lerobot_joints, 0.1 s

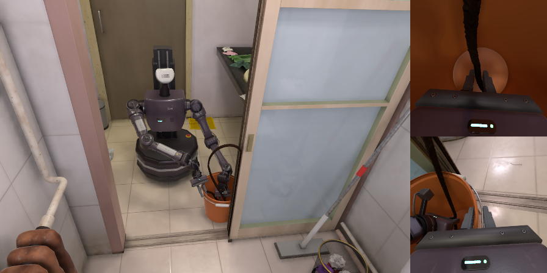R joints 64 -14 -92 49 -27 -42 -69, 600 236 242, 65 29 -70, 28 -95 -14, 20. L joints 20 22 4 60 -46 -58 -149, 576 373 102, 28 -2 -96, -8 -100 -1, 19. Torso joints 131. Camera 1818 22 1556, -82 13 -56, 13 99 4
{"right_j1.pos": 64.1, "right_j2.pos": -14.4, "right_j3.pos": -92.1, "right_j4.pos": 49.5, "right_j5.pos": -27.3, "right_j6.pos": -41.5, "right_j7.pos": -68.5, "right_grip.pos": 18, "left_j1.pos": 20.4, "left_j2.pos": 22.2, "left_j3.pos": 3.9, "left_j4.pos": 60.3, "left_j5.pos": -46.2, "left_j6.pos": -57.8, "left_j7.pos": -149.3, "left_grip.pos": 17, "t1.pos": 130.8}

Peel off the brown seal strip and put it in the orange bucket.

{"right_j1.pos": 64.0, "right_j2.pos": -14.7, "right_j3.pos": -92.1, "right_j4.pos": 49.1, "right_j5.pos": -27.1, "right_j6.pos": -41.9, "right_j7.pos": -68.4, "right_grip.pos": 13, "left_j1.pos": 20.4, "left_j2.pos": 22.2, "left_j3.pos": 3.8, "left_j4.pos": 60.4, "left_j5.pos": -46.2, "left_j6.pos": -57.8, "left_j7.pos": -149.3, "left_grip.pos": 17, "t1.pos": 130.8}
